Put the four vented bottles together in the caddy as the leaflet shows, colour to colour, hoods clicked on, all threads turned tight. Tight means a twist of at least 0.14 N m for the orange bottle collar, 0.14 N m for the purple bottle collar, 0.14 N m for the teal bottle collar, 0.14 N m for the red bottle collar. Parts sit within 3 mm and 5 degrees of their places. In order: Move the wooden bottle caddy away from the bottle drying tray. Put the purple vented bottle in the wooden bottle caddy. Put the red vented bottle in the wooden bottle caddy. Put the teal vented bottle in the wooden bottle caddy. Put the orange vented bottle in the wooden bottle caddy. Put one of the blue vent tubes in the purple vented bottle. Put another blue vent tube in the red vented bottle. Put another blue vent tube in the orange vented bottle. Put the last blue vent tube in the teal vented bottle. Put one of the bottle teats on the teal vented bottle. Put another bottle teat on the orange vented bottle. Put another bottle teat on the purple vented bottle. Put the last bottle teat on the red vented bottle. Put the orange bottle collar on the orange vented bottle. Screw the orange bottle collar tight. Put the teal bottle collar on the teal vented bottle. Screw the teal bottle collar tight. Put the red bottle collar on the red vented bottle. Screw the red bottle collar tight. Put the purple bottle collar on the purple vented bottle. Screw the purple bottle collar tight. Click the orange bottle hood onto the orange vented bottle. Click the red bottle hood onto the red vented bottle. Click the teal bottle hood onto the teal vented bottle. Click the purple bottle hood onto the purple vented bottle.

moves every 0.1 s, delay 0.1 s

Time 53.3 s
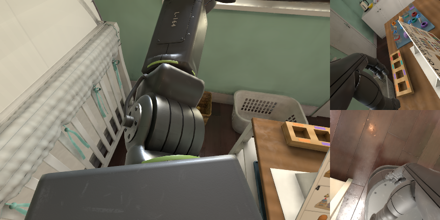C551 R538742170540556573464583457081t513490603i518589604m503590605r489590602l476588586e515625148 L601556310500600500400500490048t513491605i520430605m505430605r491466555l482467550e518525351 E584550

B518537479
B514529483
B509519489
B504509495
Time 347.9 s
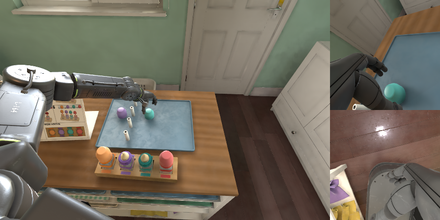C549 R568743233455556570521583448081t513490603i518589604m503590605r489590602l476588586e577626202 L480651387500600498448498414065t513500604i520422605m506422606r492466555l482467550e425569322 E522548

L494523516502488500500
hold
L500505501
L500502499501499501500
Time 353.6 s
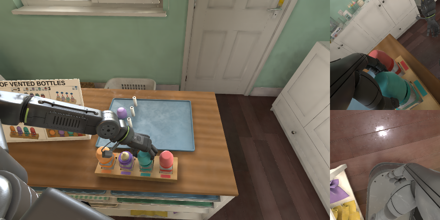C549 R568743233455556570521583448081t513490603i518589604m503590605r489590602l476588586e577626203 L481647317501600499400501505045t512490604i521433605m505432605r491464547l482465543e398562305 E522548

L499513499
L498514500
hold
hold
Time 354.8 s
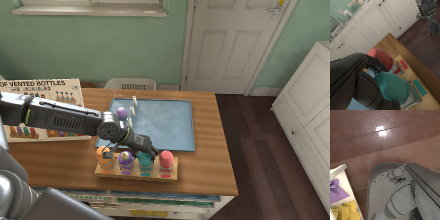C549 R568743233455556570521583448081t513490603i518589604m503590605r489590602l476588586e577626202 L481645317501600499400501502053t511495604i521430605m505429605r491464547l482465543e397562304 E522548

L480461536500476501500t501507500m500491500r500501503
L471471553500469501500t501504500m500495500r500502506l501502505
L466482563500466501500i499498500r500500504l500501502
L463493567501465500500t500499500l500500501
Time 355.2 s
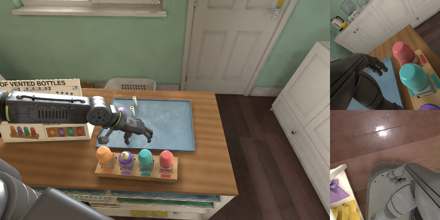C549 R568743234455556570521583448081t513490603i518589604m503590605r489590602l476588586e577626203 L473634333500600499404500472066t512501604i520422605m505422605r491466552l482467547e391559297 E522548

L462501569501464500500r500500502l500500501
L463506569501464501500
L463510569501464501500r500500502
L463514568501464501500l501500501
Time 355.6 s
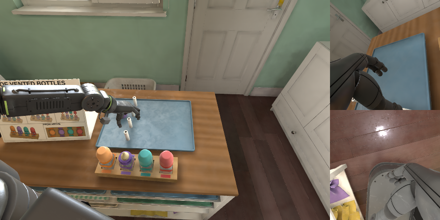C549 R568743233455556570521583448081t513490603i518589604m503590605r489590602l476588586e578626202 L461636356500600498424499436066t512500604i520422605m505422605r491466554l482467548e393559299 E522548

L463518567501464501500r500500501l501500501
L464523566502464501500l501500501
L465527564502464501500r500501501l500500501e529512528
L467534560502465502500l500500501e536517531
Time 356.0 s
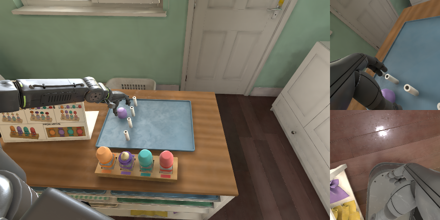C549 R568743233455556570521583448081t513490603i518589604m503590605r489590602l476588586e577626202 L449643379501600498456499410066t512500604i520422605m505422605r491466555l482467549e400562306 E522548

L471538554501466502500
L479538540501471502500
L486534524502478501500
L493523511502487501500
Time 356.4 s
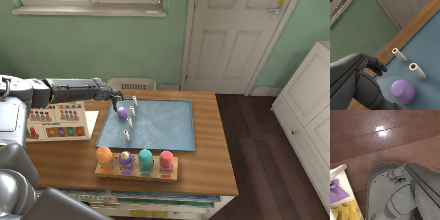C549 R568743233455556570521583448081t513490603i518589604m503590605r489590602l476588586e577626202 L441655393500600498489498401066t512500604i520422605m505422605r491466556l482467550e412569314 E522548

hold
hold
hold
hold
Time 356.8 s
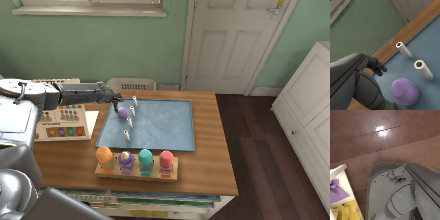C549 R568743233455556570521583448081t513490603i518589604m503590605r489590602l476588586e578626202 L440658395500600499495499400066t512500604i520422605m505422605r491466556l482467550e414572315 E522548

L501500499
L501505499
L502514500500499500500
L503522500
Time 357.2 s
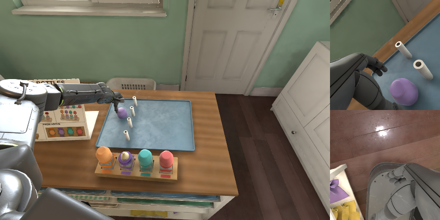C549 R568743233455556570521583448081t513490603i518589604m503590605r489590602l476588586e578626202 L440660395500600499495499400066t512500604i520422605m505422605r491466556l482467550e415573316 E522548

L502527500
L502528500501500500500
L501525499
L500518499
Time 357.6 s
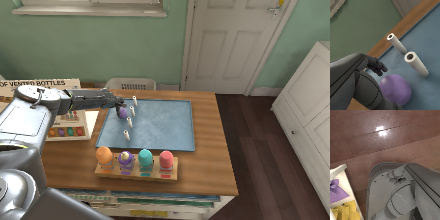C549 R568743233455556570521583448081t513490603i518589604m503590605r489590602l476588586e577626202 L441669395500600500495500400066t512500604i520422605m505422605r491466556l482467550e421579316 E522548

hold
hold
hold
hold
Lt500493500i500506500m500506500
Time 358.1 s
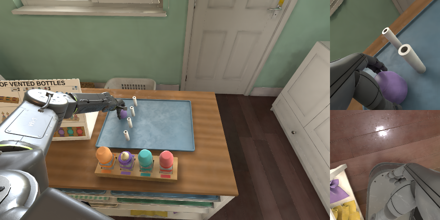C549 R568743233455556570521583448081t513490603i518589604m503590605r489590602l476588586e577626202 L441672395500600500495500400066t512500604i520422605m505422605r491466556l482467550e422581317 E522548

Lt500487500i500512500m500512500
Lt500486500i500513500m500512500
Lt500488500i500511500m500512500
Lt501489500i500503500m500503500r500500499
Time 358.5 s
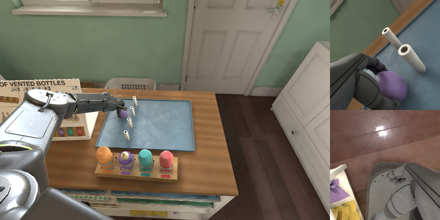C549 R568743233455556570521583448081t513490603i518589604m503590605r489590602l476588586e577626202 L441672395500600500495500400049t512493604i520431605m505431605r491466556l482467550e422581317 E522548

Lt502477497i499508499m500507498r500500497l500500498
Lt503467492i499512498m500511496l501500498
Lt502470493i499514498
L501491497500503500500t502469492i498518497m500516496r500500498l501499498
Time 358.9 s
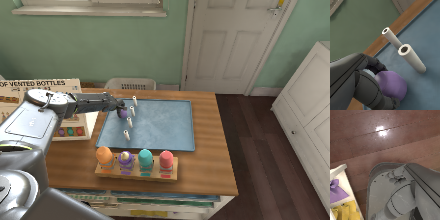C549 R568743233455556570521583448081t513490603i518589604m503590605r489590602l476588586e577626202 L441672395500600500495500400045t513488604i520431605m505431605r491467553l482467548e422581317 E522548

L502476494500508500500t502471493i498518497r500500498
L504460485500517500500r500500498l500500498e468465493
L508449470500527500500r500500498l500500498e456454485
L512445454500534500500
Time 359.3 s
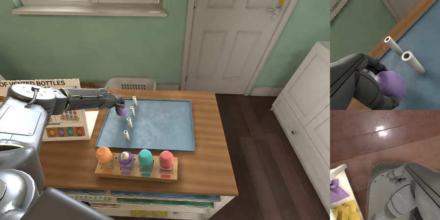C549 R568743233455556570521583448081t513490603i518589604m503590605r489590602l476588586e577626202 L442661392499600500479500402043t512488604i520432605m505432605r492467551l482466546e413572315 E522548

L516448441499538500500t503470492r500500498l500500498
L519455433499539499500
L521461428499540499500
L522465426499540499500r500499499l500499499
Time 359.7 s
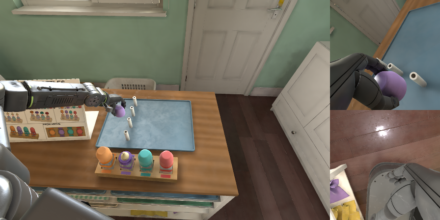C549 R568743233455556570521583448081t513490603i518589604m503590605r489590602l476588586e578626202 L447646372499600501440500420043t512488604i520432605m505432605r492467549l482466544e397560304 E522548

L523468424499541499500
L523472423498541499500
L523475422498541499500
L523479422498540499500r500499499l500499499
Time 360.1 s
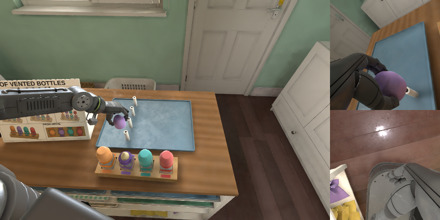C549 R568743233455556570521583448081t513490603i518589604m503590605r489590602l476588586e578626202 L454636347499600501410500456043t512488604i520432605m505432605r492466548l482465543e387558291 E522548

L522484423499539499500
L520491431499535499500
L516498445499529500500
L511503462498520500500r500499499
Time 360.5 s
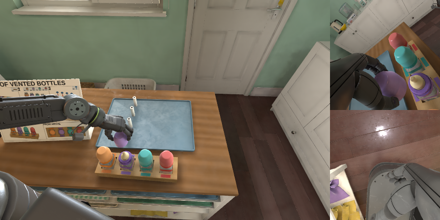C549 R568743234455556570521583448081t513490603i518589604m503590605r489590602l476588586e578626203 L460633325500600502400500495043t512488604i520432605m505432605r492465547l481465542e384558285 E522548

hold
L503502491499505500500
hold
hold
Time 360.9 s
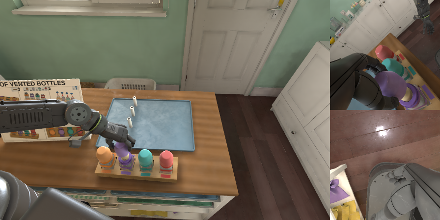C549 R568743233455556570521583448081t513490603i518589604m503590605r489590602l476588586e578626202 L462634319499600501400499505043t512488604i520432605m505432605r492464547l481465542e384558285 E522548

hold
L499506499
L497514499499500500500
L497527499
L499535499
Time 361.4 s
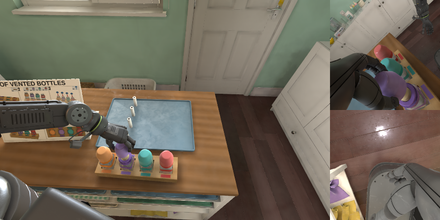C549 R568743234455556570521583448081t513490603i518589604m503590605r489590602l476588586e578626203 L461637320500600500400500505043t512488604i520432605m505432605r492464547l481465542e385559287 E522548

L500533499
L500524499
L500516499501500500500
L500512499
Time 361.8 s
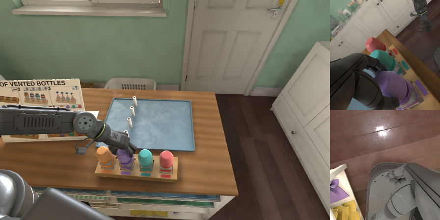C549 R568743233455556570521583448081t513490603i518589604m503590605r489590602l476588586e577626202 L461646319500600499400500505045t513490604i520432605m505432605r492464547l481465542e387560291 E522548

L499513499
L499511500
L499509499
hold
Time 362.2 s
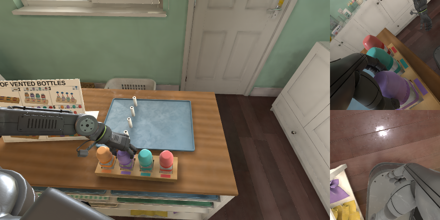C549 R568743234455556570521583448081t513490603i518589604m503590605r489590602l476588586e577626203 L461649320500600500400500505047t512491604i520432605m504432604r492464547l481465542e388561292 E522548

hold
L499504499t502474496i499512499m500511498
L499501499t501491500i500504500m500504500
L499501499t500501500i500499500m500499500
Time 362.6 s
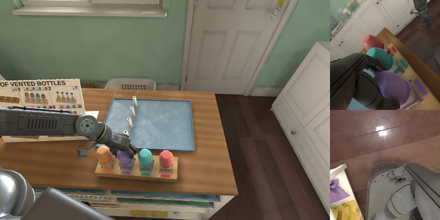C549 R568743234455556570521583448081t513490603i518589604m503590605r489590602l476588586e577626203 L461648320500600500400500505048t512493604i521432605m504432605r492464547l481465542e388561292 E522548

L499499499t500501500i500499500
L499489499t500501500i500498500m500498500
L499475500t500502500i500498500m500498500
L501460508t500505499i499495500m500495500r500501501l500501501
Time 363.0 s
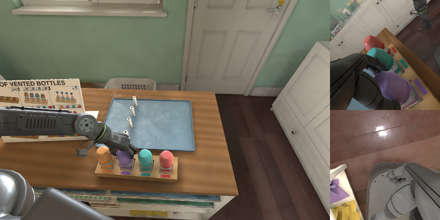C549 R568743233455556570521583448081t513490603i518589604m503590605r489590602l476588586e578626202 L461645320500600500400500505053t512495604i521429605m504429605r492464547l481465542e387560290 E522548

L502451517t501508499i499492500m501491500l501503502
L503454531t501505500i499494500m501493500r500500504l500501503
L503461541t501502501m501497501r500501504l501501505
L504472540t500499501r500501506
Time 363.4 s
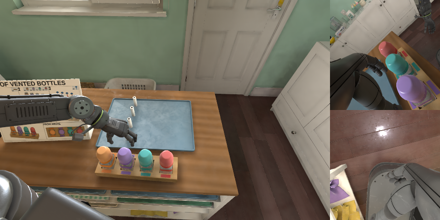C549 R568743234455556570521583448081t513490603i518589604m503590605r489590602l476588586e578626203 L462631329500600500400500505067t513501604i520422605m505421605r492465550l482466546e386558289 E522548

L503480532l500500503
L502488518r500500504
Lr500500502l500500501
Ll500500501
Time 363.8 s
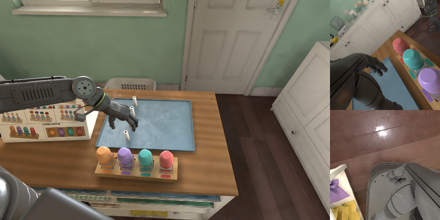C549 R568743233455556570521583448081t513490603i518589604m503590605r489590602l476588586e578626202 L462626337500600500400500505065t513500605i520422605m505422606r492466555l482467549e389558293 E522548

Ll501501501
hold
hold
hold
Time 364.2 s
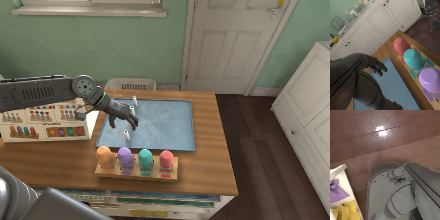C549 R568743233455556570521583448081t513490603i518589604m503590605r489590602l476588586e578626202 L463626337500600500400500505065t513500605i520422605m505422606r492466555l482467550e389558293 E522548

hold
hold
hold
hold
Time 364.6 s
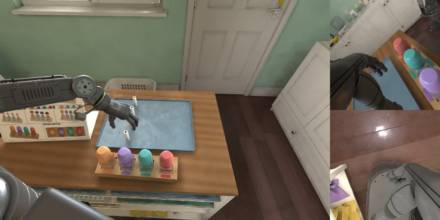C549 R568743233455556570521583448081t513490603i518589604m503590605r489590602l476588586e578626202 L463626337500600500400500505065t513500605i520422605m505422606r492466555l482467550e389558293 E522548

done
